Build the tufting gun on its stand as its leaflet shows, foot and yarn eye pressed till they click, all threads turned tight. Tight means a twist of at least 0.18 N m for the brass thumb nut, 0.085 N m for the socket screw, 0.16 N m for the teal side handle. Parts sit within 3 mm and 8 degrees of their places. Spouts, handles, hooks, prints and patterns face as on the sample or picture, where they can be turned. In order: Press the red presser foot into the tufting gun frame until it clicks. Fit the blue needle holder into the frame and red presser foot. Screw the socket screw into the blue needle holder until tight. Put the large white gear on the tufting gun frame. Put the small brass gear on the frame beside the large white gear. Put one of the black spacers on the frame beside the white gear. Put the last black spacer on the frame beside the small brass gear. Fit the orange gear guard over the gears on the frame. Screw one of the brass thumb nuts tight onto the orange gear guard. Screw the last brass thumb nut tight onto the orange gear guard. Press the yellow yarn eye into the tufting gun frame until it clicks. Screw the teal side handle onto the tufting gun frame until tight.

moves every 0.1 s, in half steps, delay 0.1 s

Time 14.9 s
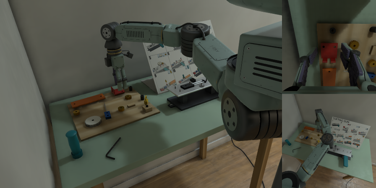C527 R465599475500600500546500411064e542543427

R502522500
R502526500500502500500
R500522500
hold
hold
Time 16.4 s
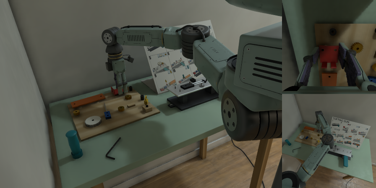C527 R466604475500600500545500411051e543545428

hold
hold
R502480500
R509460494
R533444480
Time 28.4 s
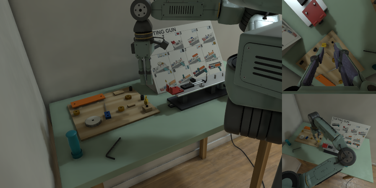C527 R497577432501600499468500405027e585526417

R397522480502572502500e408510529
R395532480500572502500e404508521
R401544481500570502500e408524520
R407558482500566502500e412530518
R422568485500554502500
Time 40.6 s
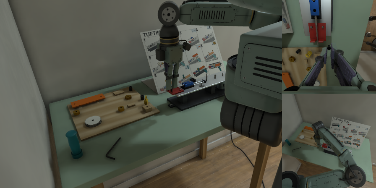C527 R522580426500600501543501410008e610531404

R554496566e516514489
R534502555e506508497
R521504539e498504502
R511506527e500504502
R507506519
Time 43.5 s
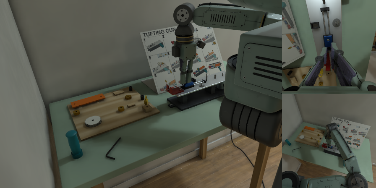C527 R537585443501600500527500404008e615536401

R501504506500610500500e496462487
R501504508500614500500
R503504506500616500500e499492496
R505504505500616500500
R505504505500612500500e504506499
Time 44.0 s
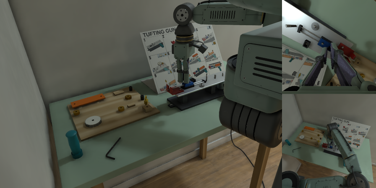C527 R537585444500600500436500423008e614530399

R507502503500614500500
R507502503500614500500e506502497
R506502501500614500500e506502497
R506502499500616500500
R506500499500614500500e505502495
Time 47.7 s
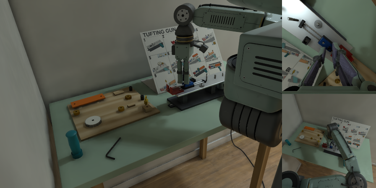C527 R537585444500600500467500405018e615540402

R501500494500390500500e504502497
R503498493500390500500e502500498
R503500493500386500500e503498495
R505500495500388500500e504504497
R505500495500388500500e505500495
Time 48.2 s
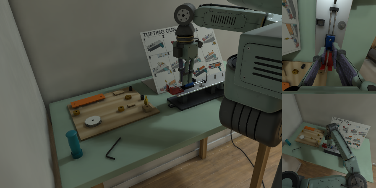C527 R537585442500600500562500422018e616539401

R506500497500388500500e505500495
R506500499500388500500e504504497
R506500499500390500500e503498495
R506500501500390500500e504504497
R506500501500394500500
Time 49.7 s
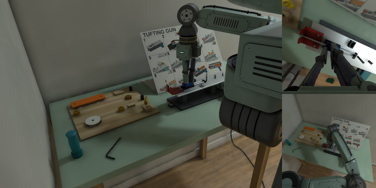C527 R539585442500600500566500575008e617545401

R498500498500550500500
R496500499500580500500e499476494
R495500497500600500500e498464490
R494500499500610500500e498458488
R494500499500614500500
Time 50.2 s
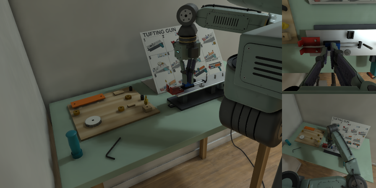C527 R539585442500600500595500532007e617540400

R494500501500612500500e494462491
R494500503500614500500
R495500505500614500500e490458490
R495500505500614500500e494484499
R497500507500612500500
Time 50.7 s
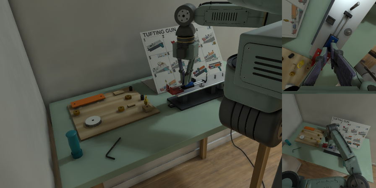C527 R537585442500600500576500435007e616530398

R497500507500614500500e497500505
R499500506500614500500e498500502
R501500506500614500500
R501500506500612500500e500500500
R503500506500614500500e498504502
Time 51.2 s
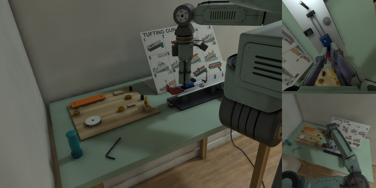C527 R536585444500600500484500401007e615529398

R505500505500612500500e503512504
R505500505500612500500
R507500503500614500500e502504500
R507500503500612500500
R506500501500614498500e504502497
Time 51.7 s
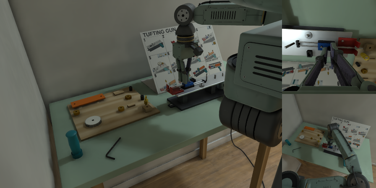C527 R537585445500600500408500462007e615530398

R508500499500614498500e504502497
R506502499500614500500e503496493
R506502497500614500500e505500495
R505502495500614500500
R505502495500614500500e504504497
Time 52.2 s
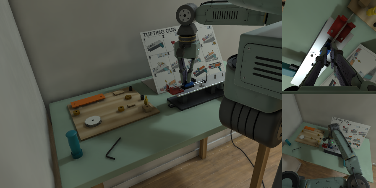C527 R539585445500600500420500559007e616530397

R503502493500614500500
R501502494500608500500
R501502494500590500500
R499502496500566500510
R500500498500540498500
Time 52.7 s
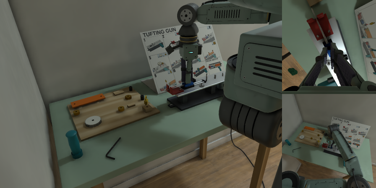C527 R540585443500600500503500600007e616526395

R500500500500520500500
R500500500500508500500
hold
hold
hold
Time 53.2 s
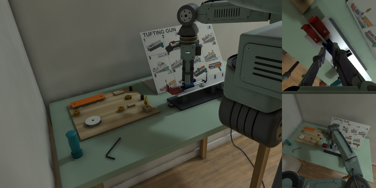C527 R540585443500600500523500597018e616524394

R500498502500476500500
R501496504500448500500
R499496506500420500500e502528514
R499500506500398500500
R497500507500390500500e501538518
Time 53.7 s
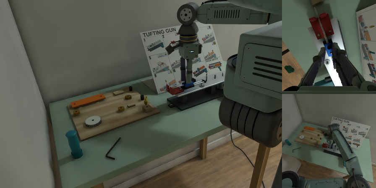C527 R540585444500600500480500598018e616528396

R497500505500388500500
R495500505500388498500e497534519
R494500503500386498500
R494500503500390500500e495532517
R494502501500386500500e494510509
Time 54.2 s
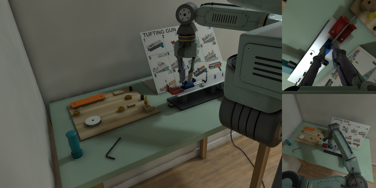C527 R539585445500600500406500535018e616538401

R494500499500386500500e494494503
R493500497500386500500e495502505
R493500497500386500500e496496503
R495502497500386500500e496498503
R495500495500386500500e498502502
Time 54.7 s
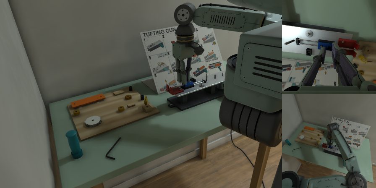C527 R537585445500600500422500437018e615540402

R497500494500386500500e500496498
R499500494500388500500e500502500
R499498494500386500500e502498498
R499500494500386500500e502498498
R503500493500386500500e504508499
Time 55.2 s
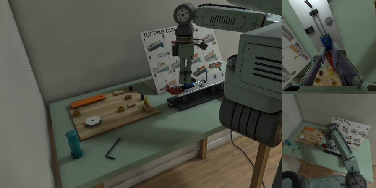C527 R536585443500600500514500401018e615540402

R505500493500388500500e505500495
R505500495500386500500e505500495
R506500497500386500500e503492493
R506500497500386500500e505496493
R506500499500386500500e504510499
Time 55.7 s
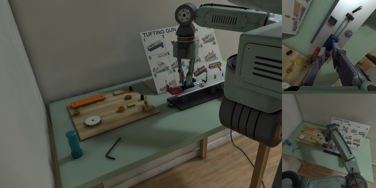C527 R538585442500600500592500460018e616539401

R506500499500388500500e505500495
R504502501500386500500e504502497
R507500503500390500500e502514502
R505502503500408500500
R503502504500432500482
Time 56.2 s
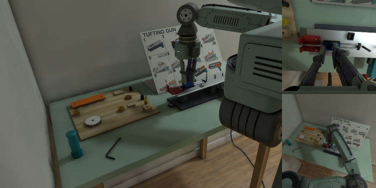C527 R539585442500600500583500556018e617541400

R500500500500460500500e499510504
R500500500500480500500
hold
hold
hold
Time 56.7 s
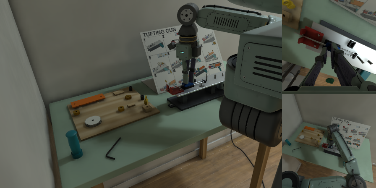C527 R539585442500600500566500575009e617544401

hold
R500500498500524500500
R498500498500550500500e499484496
R497500496500580500500
R495500497500602500500e498466490
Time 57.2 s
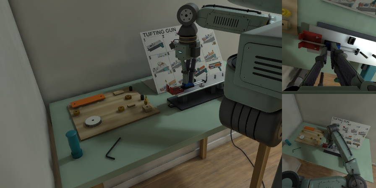C527 R539585442500600500582500558008e617543401

R494500499500612500500e496456489
R494500499500612500500
R494500501500612500500e492462491
R494500503500612500500e492458489
R494500503500614500500
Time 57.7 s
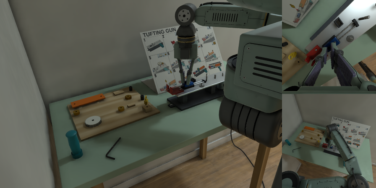C527 R537585442500600500592500461008e616533398

R495502505500612500500e496490501
R497502505500612500500
R497502507500612500500e497506507
R499502506500616500500
R499502506500612500500e503510504
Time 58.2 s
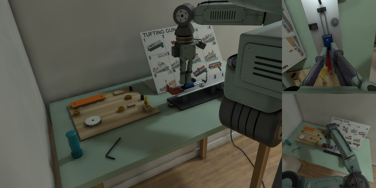C527 R536585443500600500515500401008e615529398

R501502506500614500500
R503502506500612500500e502506502
R505502505500612500500e502504500
R505502505500614500500
R507502503500614500500e504504497
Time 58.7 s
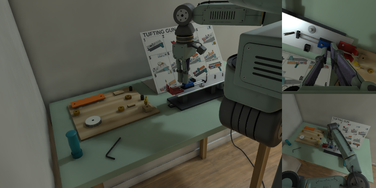C527 R537585445500600500423500436008e614530399

R507502503502612500500
R506502501502614500500e506508499
R506502501500612500500
R506502499500612500500e505502495
R506502497500612500500e503500495
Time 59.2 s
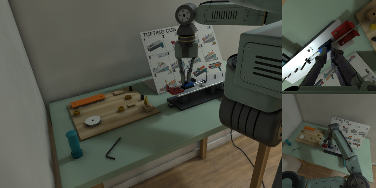C527 R539585445500600500405500533008e615529398

R506502497500614500500e506506497
R505502495500614500500e504502497
R503502495500614500500
R503502493500608500500
R501502496500592500500
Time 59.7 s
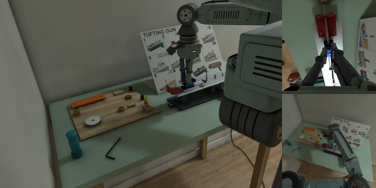C527 R540585444500600500479500598008e617529396

R501502496500566498510e500502500
R502500498500540498509
R500500500500520500500
R500498500500508500500
hold
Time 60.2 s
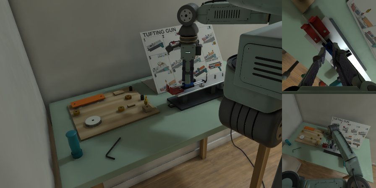C527 R540585443500600500523500597018e617527395

hold
hold
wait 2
R500500502500476500500
R500498502500450500500
R499500504500420500500
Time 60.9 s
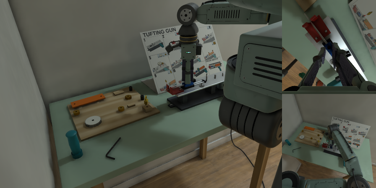C527 R540585443500600500512500599017e617528395

R499500506500398500500
R497500507500388500500e499538518
R495500507500386500500
R495500505500386500500e495532517
R494502503500386500500e496524513
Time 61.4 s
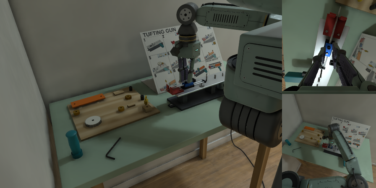C527 R539585445500600500427500569017e617537400

R494500503500388500500e495498505
R494500501500388500500e495498505
R494500499500386500500e494494503
R494500499500388500500e496496503
R495500497502386500500e497506505
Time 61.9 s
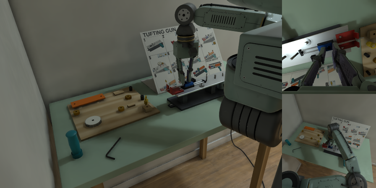C527 R538585445500600500404500474017e616540402

R495500497502386500500e498496500
R495500495500386500500e498496500
R497498494500386500500
R499500494500388500500e500502500
R499502494500388500500e501492496
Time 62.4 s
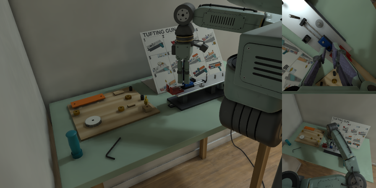C527 R536585444500600500474500403017e615541403

R501500494500388500500e501486494
R501500494500386500500e503496495
R503500495500386500500e504510499
R505500495500386500500e505500495
R505500495500386500500e505500495
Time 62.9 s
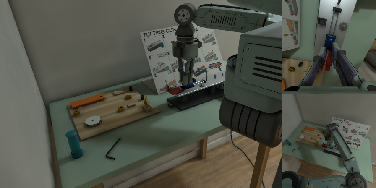C527 R537585442500600500568500427017e616540402

R506500497500386500500e504504497
R506500499500386500500e503498495
R506500501500386500500e504502497
R506500501500386500500e503496495
R506502501500390500500e503498495
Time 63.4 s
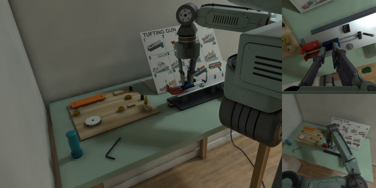C527 R538585442500600500598500522017e617540400

R504500501500412500500
R502502502500434500482
R503502504500460500500e501514504
R502500502500480500500
hold
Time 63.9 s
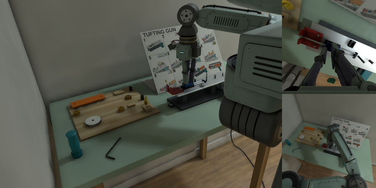C527 R539585442500600500567500575009e618543401

hold
hold
hold
hold
hold
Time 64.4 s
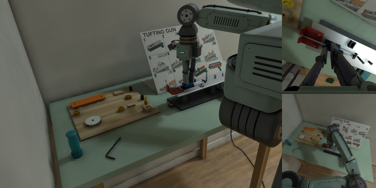C527 R539585442500600500565500576008e618543401

R498500500500522500500
R498500498500550500500e499480494
R496500499500580500500
R496500499500602500500e496464491
R494500499500612500500
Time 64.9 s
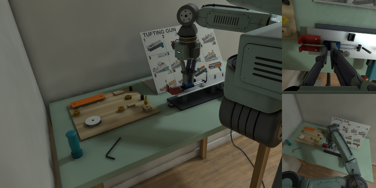C527 R539585442500600500591500542007e617540400

R494500501500612500500e494458489
R494500501500614500500
R494500503500612498500
R495500505500614498500e492486501
R495500505500614500500
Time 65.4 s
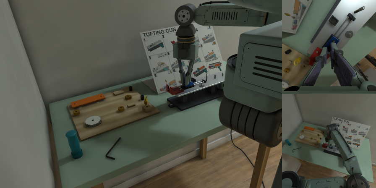C527 R537585442500600499583500444007e616530398

R497500507502612500500e497504505
R499500506502612500500
R499500506500612500500e499506504
R501500508500614500500
R503500508500614500500e498500502
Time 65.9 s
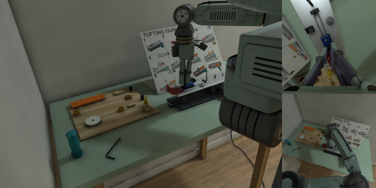C527 R536585443500600500496500400007e615530398

R503500506500616500500e500500500
R505500505500612500500
R507500505500612500500e502502500
R507500503500616500500e504504499
R507500503500614500500e504510501
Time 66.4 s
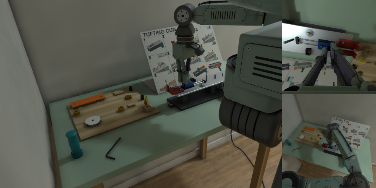C527 R537585445500600500412500453007e615529398

R508500501500612500500
R508500499500614500500e504506497
R508500497500614500500e503500495
R506500497500612500500e502500498
R505500495500614500500e503498495
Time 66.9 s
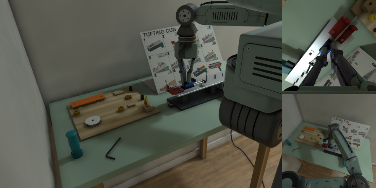C527 R539585445500600500414500550007e616530397

R505500495500614500500
R503500493498616500500e502500498
R501500494498608500500
R501500494500588500500
R499500496500566500510
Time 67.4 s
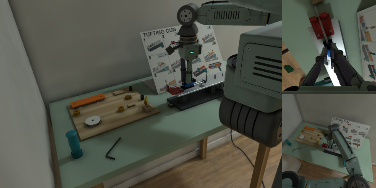C527 R540585443500600500496500600007e617529396

R500500498500542500500
R500498500500522500500
hold
R500500500
hold
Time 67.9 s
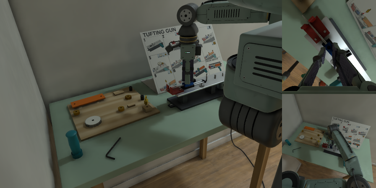C527 R540585443500600500522500597018e616526395

hold
R500498500500476500500
R500496502500450500500
R499498506500422500500e500526514
R499500506500400500500
R497500505500390500500e499538518
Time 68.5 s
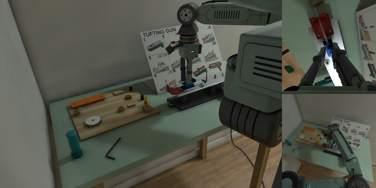C527 R540585444500600500481500598018e617529396

R497500505500386500500
R495500505500388498500e495534519
R495500505500386498500
R494500503500386500500e494522513
R494502501500386500500e496498503
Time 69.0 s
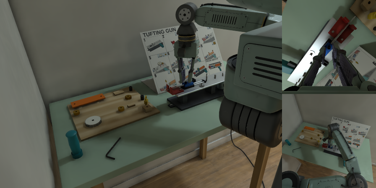C527 R539585445500600500406500534018e616539401

R494500501500388500500e498498502
R494500499500386500500e496496503
R493500497500388500500e494494503
R495500495500386500500e497504505
R495500495500386500500e500498500
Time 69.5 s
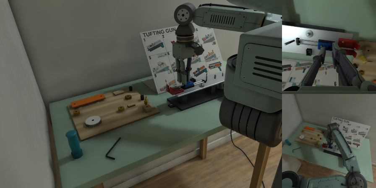C527 R537585445500600500422500438018e615539402

R497500494500386500500e498498500
R499500494500388500500e500502500
R499500494500386500500e502498498
R501500494500388500500e500502500
R501500494500390500500e504502497
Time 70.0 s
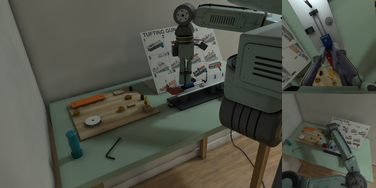C527 R536585443500600500513500401018e615539402

R501504496500408500500e505492493
R504506497500434500482
R502504498500460500500
R500502500500482500500
R500500500500494500500
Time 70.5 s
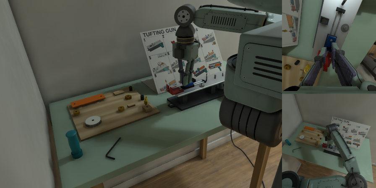C527 R537586442500600500569500428009e616540401

hold
hold
R500500500500500500500
hold
hold
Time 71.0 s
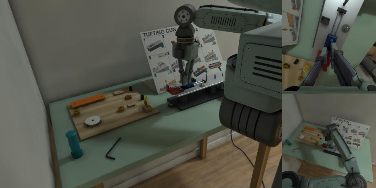C527 R537586442500600500570500429008e616541402

R500500500500522500500e499486496
R498500502500550500500
R499500504500578500500e497472492
R499500504500598500500
R499500506500608500500e494460489
